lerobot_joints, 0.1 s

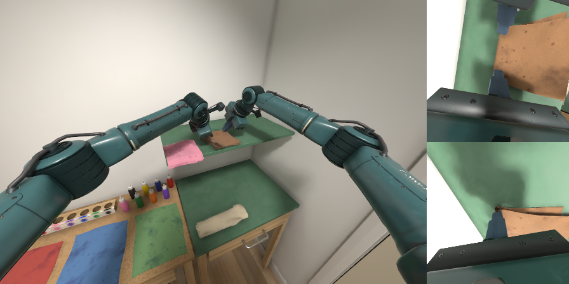R joints 90 33 -75 63 84 -67 -75, 692 -197 1185, 51 30 -81, -81 -15 -56, 0. L joints 91 -5 -79 52 60 -66 -27, 663 -103 1184, 60 -24 -76, -80 -14 -59, 0. Torso joints 508. Base. Head -12 30. Camera 118 -19 1461, 85 -18 -50, -21 -98 0
{"right_j1.pos": 89.6, "right_j2.pos": 33.0, "right_j3.pos": -74.6, "right_j4.pos": 62.6, "right_j5.pos": 83.7, "right_j6.pos": -67.3, "right_j7.pos": -75.2, "right_grip.pos": 0, "left_j1.pos": 91.3, "left_j2.pos": -4.8, "left_j3.pos": -78.8, "left_j4.pos": 51.9, "left_j5.pos": 60.5, "left_j6.pos": -66.2, "left_j7.pos": -26.9, "left_grip.pos": 0, "t1.pos": 508.0, "forward.pos": 0.0, "left.pos": 0.0, "turn_left.pos": 0.0, "pan.pos": -12.0, "tilt.pos": 30.1}

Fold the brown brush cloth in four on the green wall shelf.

{"right_j1.pos": 89.3, "right_j2.pos": 33.1, "right_j3.pos": -74.6, "right_j4.pos": 62.7, "right_j5.pos": 83.5, "right_j6.pos": -67.1, "right_j7.pos": -75.2, "right_grip.pos": 0, "left_j1.pos": 91.1, "left_j2.pos": -4.8, "left_j3.pos": -78.9, "left_j4.pos": 52.0, "left_j5.pos": 60.4, "left_j6.pos": -66.0, "left_j7.pos": -26.8, "left_grip.pos": 0, "t1.pos": 507.9, "forward.pos": 0.0, "left.pos": 0.0, "turn_left.pos": 0.0, "pan.pos": -12.0, "tilt.pos": 30.2}
